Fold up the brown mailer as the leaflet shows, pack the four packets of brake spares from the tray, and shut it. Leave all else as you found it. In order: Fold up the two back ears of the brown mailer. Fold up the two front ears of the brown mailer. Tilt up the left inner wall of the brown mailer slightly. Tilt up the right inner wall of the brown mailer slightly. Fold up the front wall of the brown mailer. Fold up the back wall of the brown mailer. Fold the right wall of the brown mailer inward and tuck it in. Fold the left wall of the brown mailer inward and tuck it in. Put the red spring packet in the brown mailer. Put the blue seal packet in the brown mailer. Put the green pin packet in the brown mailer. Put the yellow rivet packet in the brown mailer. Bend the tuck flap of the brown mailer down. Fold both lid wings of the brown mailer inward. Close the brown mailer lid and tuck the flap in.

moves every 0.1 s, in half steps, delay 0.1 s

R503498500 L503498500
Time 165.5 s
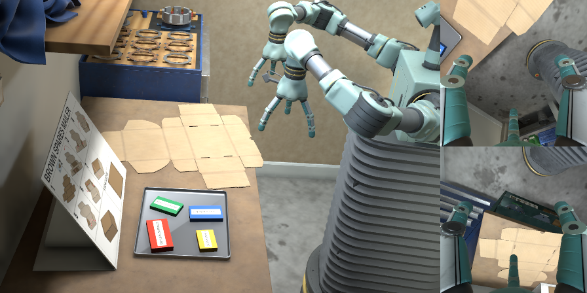C531 R562699690500600500487500401142t500418647i571541647m429541647e608652743 L564689594500600500513500599142t500582647i571459647m429459647e602649537

B503499503
B510495511
L501498501 B521490523
B532486535
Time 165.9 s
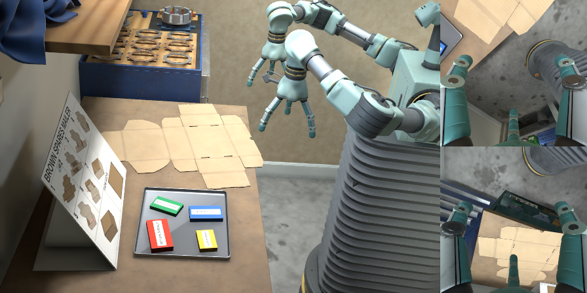C531 R560699689500600500489500401142t500418647i571541647m429541647e606652743 L564688592500600500511500599142t500582647i571459647m429459647e602649537

B542483545
R496502504 B549480552
B553478557
B554478558
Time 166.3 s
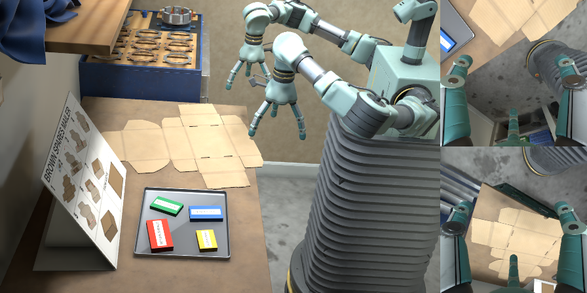C531 R539700682501600500501500400142t500418647i571541647m429541647e581653740 L554689586500600500499500600142t500582647i571459647m429459647e600649537

B553478557
B549480553
B542482546
B533486536
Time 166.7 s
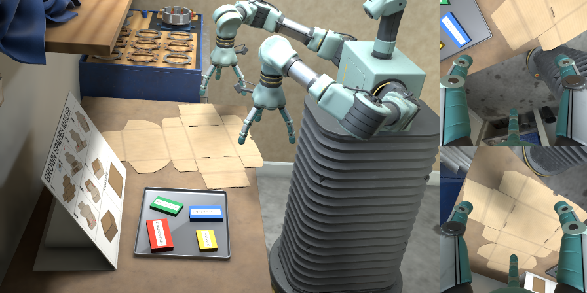C531 R515700669500600500516500401142t500418647i571541647m429541647e547652734 L545689578500600500484500599142t500582647i571459647m429459647e599649535

B523490525
B512495514
hold
hold
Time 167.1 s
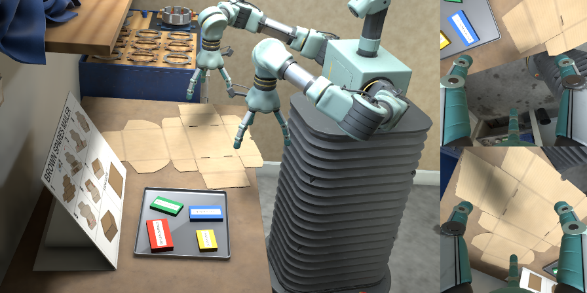C531 R506700663501600500523500403142t500418647i571541647m429541647e531652728 L542689573500600500477500597142t500582647i571459647m429459647e598649534

hold
hold
hold
hold
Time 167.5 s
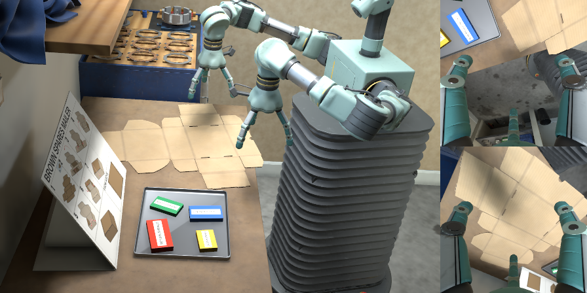C531 R507699663500600500523500403142t500418647i571541647m429541647e531652728 L543689573500600500478500597142t500582647i571459647m429459647e598649534

hold
hold
hold
hold
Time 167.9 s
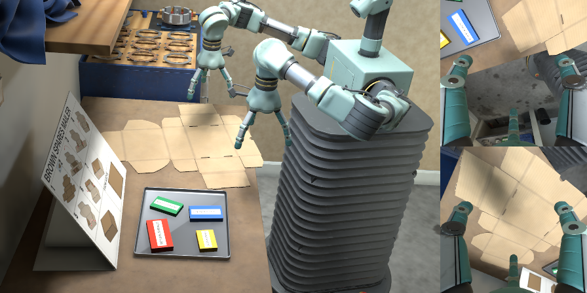C531 R507699663500600500523500403142t500418647i571541647m429541647e531652728 L543689573500600500477500597142t500582647i571459647m429459647e598649534

hold
hold
Le500492503
Le506476506
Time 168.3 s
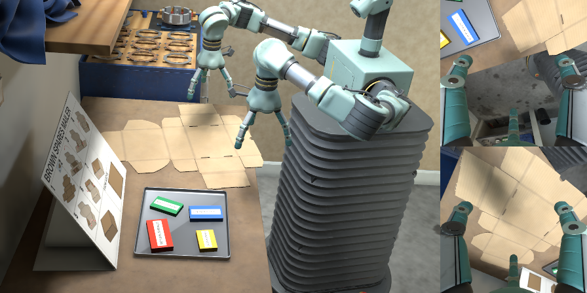C531 R507699663500600500522500403142t500418647i571541647m429541647e531652728 L543689573500600500477500597142t500582647i571459647m429459647e598649534

Le511462508
Le514454511
Le514454514
Le514452517
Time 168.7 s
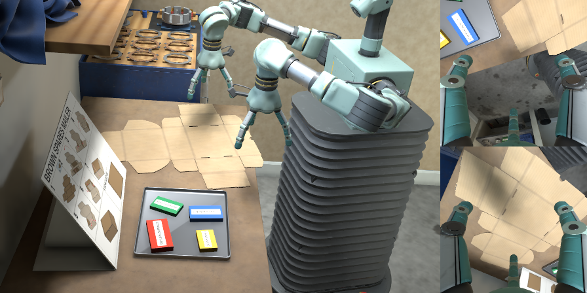C531 R507699663500600500523500403142t500418647i571541647m429541647e531652728 L543689573500600500478500597142t500582647i571459647m429459647e601642535

Le510456518
hold
hold
hold
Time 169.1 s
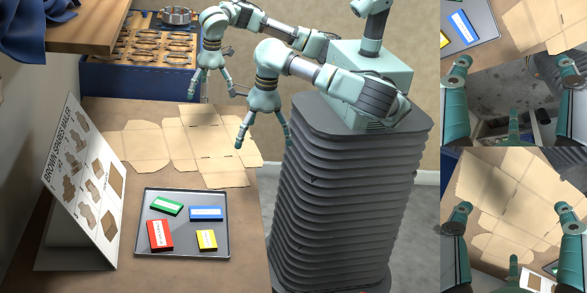C531 R507699663500600500522500403142t500418647i571541647m429541647e531652728 L543689573500600500477500597142t500582647i571459647m429459647e603637537

hold
R483500520486500497500t500502500i499499500m501499500 L476506516513482496500t500498500i498501500m502501500
R463502537472500495500t500510500i492495500m508495500 L449516529527462493500t500490500i491505500m509505500
R447506554458500492500t500512500i490494500m510494500 L424524540538446487500t500488500i490506500m510506500
R440508558453500490500t500510500i491495500m509495500 L414528547541442487500t500489500i490506500m510506500
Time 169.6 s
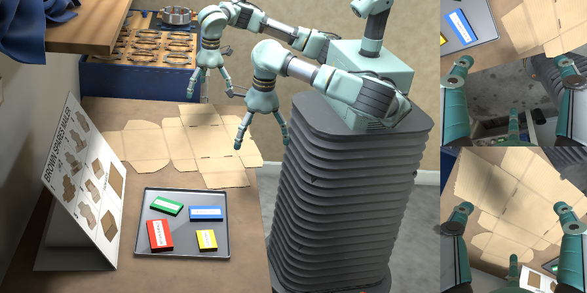C531 R505699665501600495522495403140t500422647i568539647m432539647e531654732 L540690574501600505470495595141t500578647i568461647m432461647e600638538

R440508558453500490500t500507499i491495499m509495499 L414528547542440486500t500493500i491505500m509505500
R441508557453500490500t500506500i491495500m509495500 L418528546544440487500t500494500i490506500m510506500
R442508556453500490500t500505500i491495500m509495500 L418528543544440487500t500495500i490506500m510506500
R442512556453500490500t500506500i490494500m510494500 L418528543542440488500t500494500i490505500m510505500
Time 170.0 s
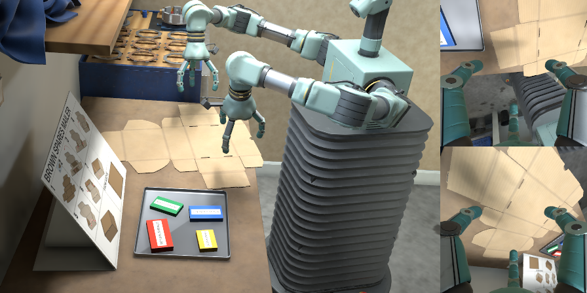C531 R494701674508594467521466408110t500435647i554531647m446531647e533666746 L524695583503595532437477574109t500565647i553469647m447469647e588649541

R441520551455502492500t500507500i490494500m510494500 L417532544542440488500t500493500i490506500m510506500
R439532547458502492500t500508500i490494500m510494500 L418536546542440488500t500492500i490506500m510506500
R446546534465502493500t500508500i490494500m510494500 L417550544540442488500t500492500i490506500m510506500
R453558522472500495500t500508500i490494500m510494500 L420566542537448488500t500491500i490506500m510506500
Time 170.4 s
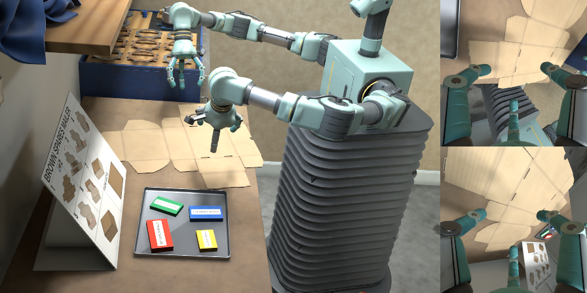C531 R485704680512584447519446418090t500442647i544525647m456525647e534673751 L512699590496586551418469547089t500558647i543475647m457475647e582657543

R468564504482500496500t500508500i489494500m511494500 L431584536527462493500t500491500i490506500m510506500
R476564496490500499500t500508500i490495500m509495500 L445592527518476496500t500491500i495503500m505503500e465570527
R487544493t500511500i495497500m505497500 L466570517t500488500i495503500m505503500
Rt500512500i497498500m504498500 L486538509504494501500t500488500i496502500m504502500
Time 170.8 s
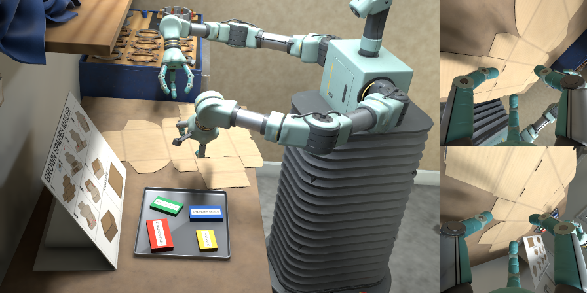C531 R478715682515576436517435426062t500454647i531518647m469518647e533681748 L498713597487576563407468519063t500545647i532482647m468482647e576671546

Rt500512500m502499500 L499510504501498501500t500497499i495503499m505503499
R504498499t500506499i490494497m510494497 Lt500489497i483510494m517510494
Rt500503500i499500500m501500500 Lt500496499i496502499m504502499
Rt500501500m499501500 Lt500487497i488507495m512507495
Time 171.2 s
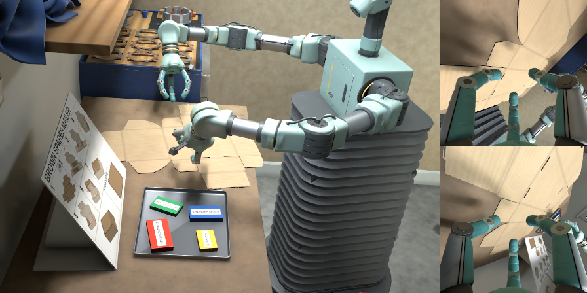C531 R477717682515576436517434426045t500466646i525514646m475514646e533682748 L497716597485575564407467517039t500533645i521488644m479488644e575672546

Lt500501502i509495503m491495503
hold
R506494500 L506494500t500505502
hold
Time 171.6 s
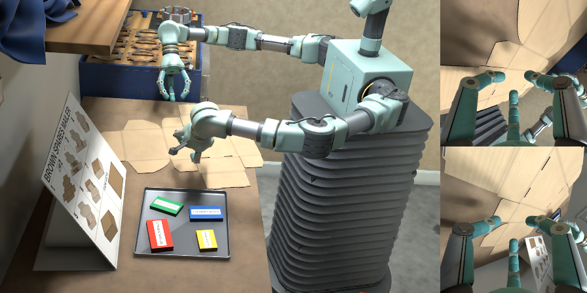C531 R477717682515576436517435426049t500467647i528516647m472516646e533682748 L497717597486575564407467518042t500531646i525486646m475486646e575672547

Li501499500m499499500
hold
hold
R503530480 L499530499
R504560465 L496558496
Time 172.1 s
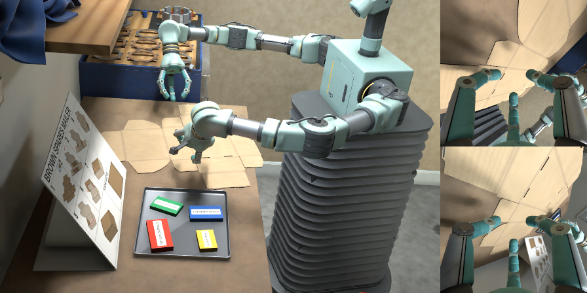C531 R478716682515576436517435426049t500467647i528516647m472516646e533682748 L497716597485575564407467518050t500533647i528484647m472484647e576672546

R504576462 L494574497
R504564473 L496564499
R504540484 L500540506
R507522490 L503522508
